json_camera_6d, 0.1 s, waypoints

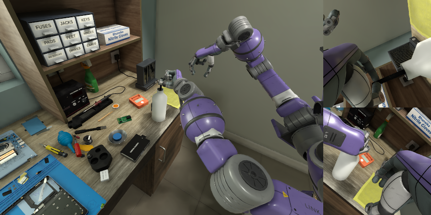R 176 -160 698, -6 76 65, -92 -29 26, 41, tips 15 19 125, 24 75 125, 6 75 125, -10 40 66. L -7 -131 688, -84 -21 50, -52 55 -65, 0, tips 18 -37 106, 19 -54 108, 6 -45 63, -10 -38 58. Camera 1337, 6 -76 -65
{"right": {"position": [0.176, -0.160, 0.698], "rotation": [-0.385, 0.586, -0.713, -0.921, -0.293, 0.257], "gripper": 0.041, "thumb": [0.015, 0.019, 0.125], "index": [0.024, 0.075, 0.125], "middle": [0.006, 0.075, 0.125], "ring": [-0.010, 0.040, 0.066]}, "left": {"position": [-0.007, -0.131, 0.688], "rotation": [0.141, 0.806, 0.576, -0.524, 0.554, -0.647], "gripper": 0.000, "thumb": [0.018, -0.037, 0.106], "index": [0.019, -0.054, 0.108], "middle": [0.006, -0.045, 0.063], "ring": [-0.010, -0.038, 0.058]}}

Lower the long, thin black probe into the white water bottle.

{"right": {"position": [0.176, -0.161, 0.698], "rotation": [-0.386, 0.583, -0.715, -0.920, -0.295, 0.256], "gripper": 0.042, "thumb": [0.015, 0.019, 0.125], "index": [0.024, 0.075, 0.125], "middle": [0.006, 0.075, 0.125], "ring": [-0.010, 0.040, 0.065]}, "left": {"position": [-0.010, -0.099, 0.716], "rotation": [0.141, 0.806, 0.575, -0.520, 0.555, -0.649], "gripper": 0.000, "thumb": [0.019, -0.047, 0.101], "index": [0.021, -0.045, 0.102], "middle": [0.006, -0.045, 0.063], "ring": [-0.010, -0.038, 0.058]}}
